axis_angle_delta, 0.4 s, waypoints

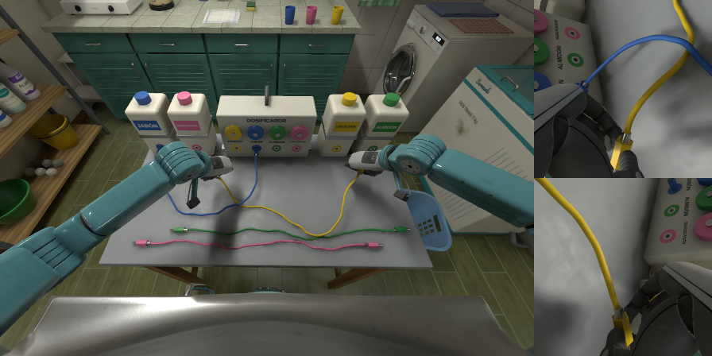R 498 -302 56, 33 -37 -87, 50 85 -17, 2, tips 21 34 106, 19 57 107, 7 45 63. L 480 164 55, 32 39 -87, -53 83 18, 2, tips 19 -35 106, 18 -58 108, 6 -46 62. Base. Head 0 56. Camera 115 0 579, 56 0 -83, 0 -100 0

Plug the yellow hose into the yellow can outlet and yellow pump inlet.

right position: 2.8 3.8 -0.3; rotation: 0.18 -0.19 0.97 24.3; gripper: 0.0; thumb: 0.1 2.4 -1.6; index: 0.5 -2.2 -1.7; middle: 0.0 0.0 0.0
left position: 3.8 -4.0 -0.3; rotation: -0.18 -0.17 -0.97 26.7; gripper: 0.0; thumb: 0.2 -2.5 -1.7; index: 0.6 2.4 -1.9; middle: 0.0 0.0 0.0
base: 0.0 0.0 0.0
